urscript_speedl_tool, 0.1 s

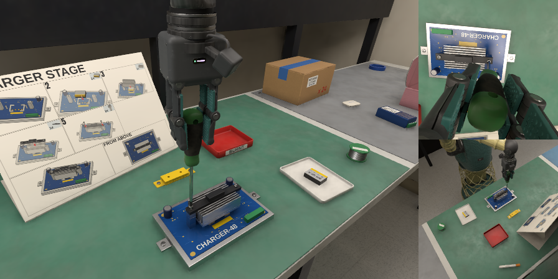R -23 202 371, -1 100 1, -91 0 -41, 31. Base. Camera 440, 1 51 86, 100 -3 0

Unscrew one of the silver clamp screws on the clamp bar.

speedl(in_tool([-0.002, -0.002, -0.005, 0.00, 0.02, -2.08]), a=5)
rq_move(255)
set_base([0.000, 0.000, 0.00])
